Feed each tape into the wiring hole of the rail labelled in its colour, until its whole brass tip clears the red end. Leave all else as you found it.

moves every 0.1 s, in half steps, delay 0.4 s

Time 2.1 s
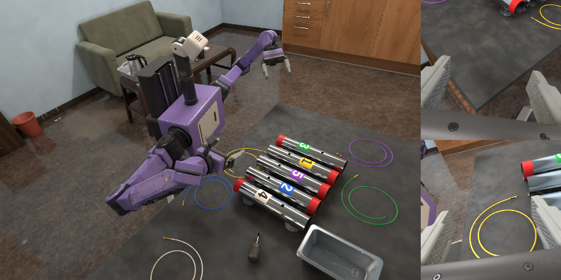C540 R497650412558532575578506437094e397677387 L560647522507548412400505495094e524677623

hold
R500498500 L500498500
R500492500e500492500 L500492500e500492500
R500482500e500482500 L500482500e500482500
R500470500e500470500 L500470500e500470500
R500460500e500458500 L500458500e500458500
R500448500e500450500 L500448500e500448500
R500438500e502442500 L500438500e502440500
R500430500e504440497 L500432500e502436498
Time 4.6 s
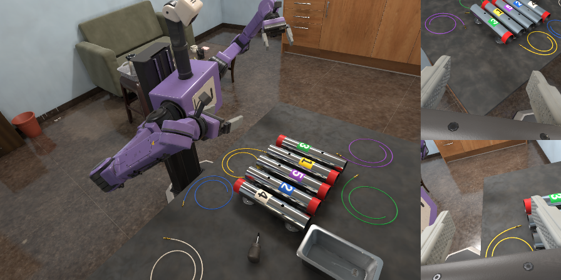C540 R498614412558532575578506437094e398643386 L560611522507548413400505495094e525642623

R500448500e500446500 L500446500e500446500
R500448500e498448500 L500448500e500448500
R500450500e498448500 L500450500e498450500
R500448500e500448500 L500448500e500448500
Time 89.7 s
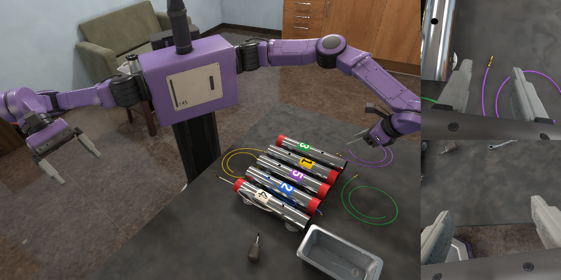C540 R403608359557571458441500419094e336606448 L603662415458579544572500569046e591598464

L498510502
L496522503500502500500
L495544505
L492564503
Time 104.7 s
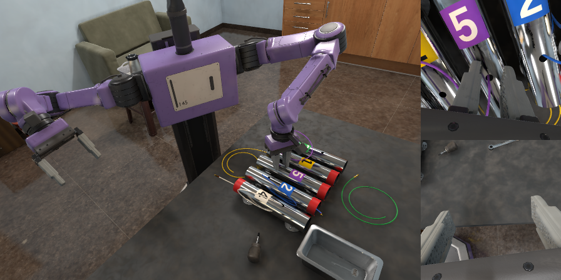C540 R403608359557571458441500419094e336606448 L538665399501600497403500474026e589588463

L511394526487550498500
L512396543482570499500
L512406555478584500500
L513426561476588502500
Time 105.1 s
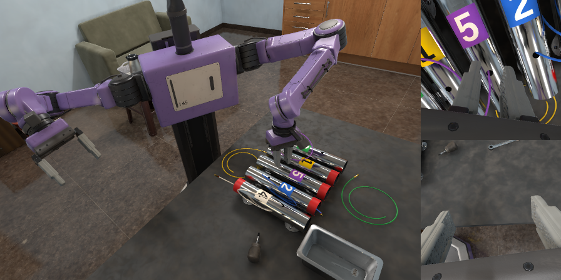C540 R403608359557571458441500419094e336606448 L539658398501600495403499477026e589585464

L511444559476588504540
L509462549481574506540
L505476538487556505540
L502486524492534503526
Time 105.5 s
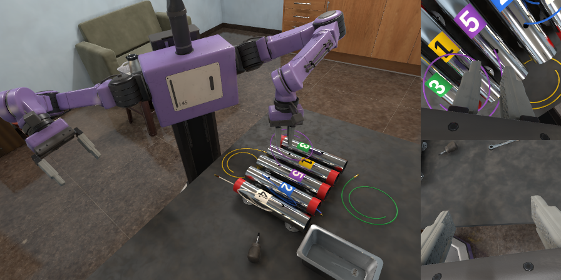C540 R403608359557570458441500419094e336606448 L541642404497599486401499512026e592582476

L500494512
hold
hold
hold
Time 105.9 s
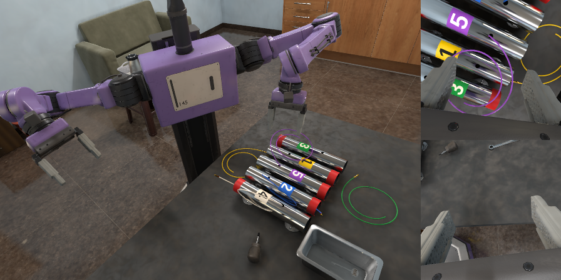C540 R403608359557570458441500419094e336606448 L542636411489597478411500546081e595588492

L496512511506500497460
L490526524513500492460
L479550549526498485460
L472570568536498477467
L468584577540498476500
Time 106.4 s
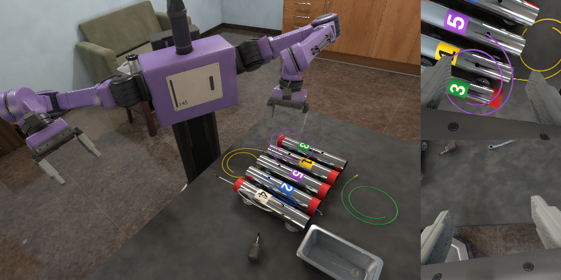C540 R403608359557571458441500419094e336606448 L542636412486597478415500553092e596589494

L471590573538498477500
L480586555527498483500
L488578535
L495560517508500497500
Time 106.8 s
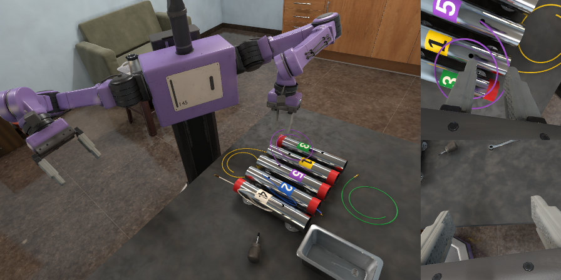C540 R403608359557571458441500419094e336606448 L540641418492599488415500552026e595587491

L499544508504500499474
L501526504502500500500
hold
L500504500
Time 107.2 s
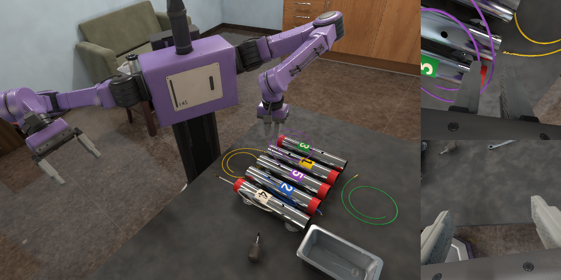C540 R403608359557571458441500419094e336606448 L536655427503600505414500551026e594585482

L500500498
L505500493504502497500
L509500484507502495500
L517502468515502491500e482486446
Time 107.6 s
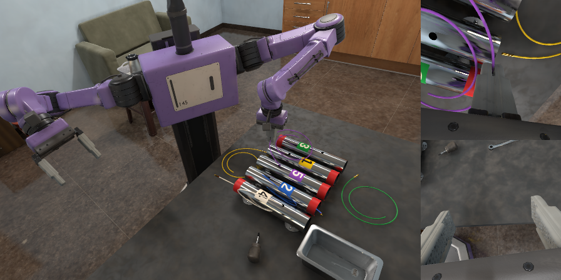C540 R403608359557571458441500419094e336606448 L536661428504600507414500552002e594586480

L520504452522498488500
L517508440526490485500
L510514433528478485500
L504518432526466487500
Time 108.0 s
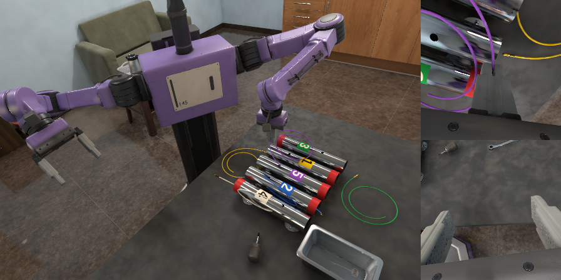C540 R403608359557570458441500419094e336606448 L536661428504600507414500552002e593585479

L498522435524456489500
L496520446519458492500
L495516460513466494500
L498510476508480497500
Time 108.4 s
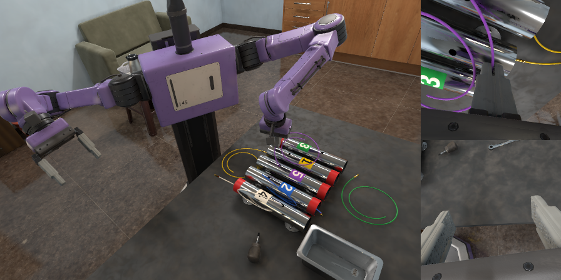C540 R403608359557571458441499419094e336606448 L539662420511597521413500549002e588582466

L498506488504490499520
hold
L500502500
hold
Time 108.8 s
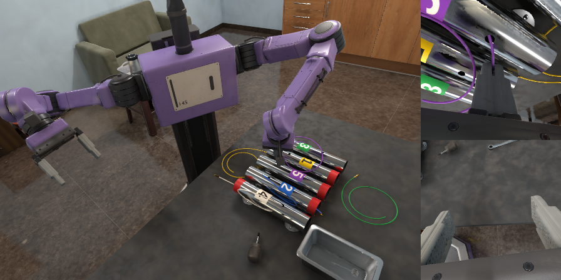C540 R403608359557571458441500419094e336606448 L539664411510593534404500529002e582583453

L500498500
L498490498
L495478495
L492456491496502501500
